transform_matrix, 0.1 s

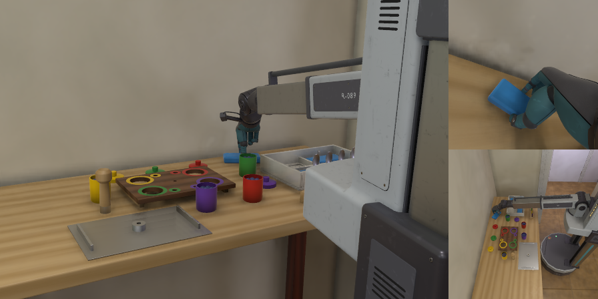R 882 48 24, 4 -1 -100, 97 -24 4, 30, tips 15 9 123, 15 75 123, 6 34 82, -9 30 75, -17 31 66. Base. Camera -598 592 464, 92 -30 -26, -31 -95 2
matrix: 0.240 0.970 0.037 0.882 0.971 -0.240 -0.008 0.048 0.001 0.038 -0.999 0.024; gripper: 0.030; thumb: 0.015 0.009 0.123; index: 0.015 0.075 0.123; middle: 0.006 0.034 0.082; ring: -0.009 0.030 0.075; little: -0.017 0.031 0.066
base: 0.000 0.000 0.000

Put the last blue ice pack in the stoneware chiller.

matrix: 0.223 0.974 0.038 0.876 0.975 -0.223 -0.009 0.044 0.000 0.038 -0.999 0.041; gripper: 0.015; thumb: 0.015 0.025 0.121; index: 0.017 0.055 0.120; middle: 0.006 0.033 0.078; ring: -0.009 0.029 0.071; little: -0.016 0.031 0.063
